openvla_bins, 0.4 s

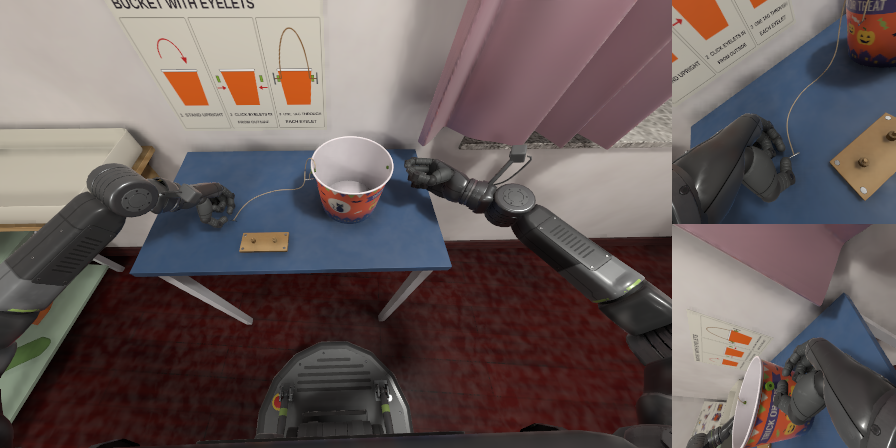R 156 -126 530, -100 -6 -6, -1 -62 78, 0, tips 18 36 107, 19 58 107, 6 43 74, -10 40 66, -21 39 60. L -271 -15 583, 20 62 75, -21 78 -59, 3, tips 18 -34 107, 18 -60 108, 6 -43 74, -10 -40 66, -21 -39 60. Base. Head -2 47. Camera 490, 0 -54 -84

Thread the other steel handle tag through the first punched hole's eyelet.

128 128 128 128 128 128 1 128 128 128 128 128 128 128 128 128 128 128 128 128 128 128 129 133 134 128 128 127 7 128 128 128 128 128 128 128 128 128 128 128 128 128 128 128 128 128 128 128 128
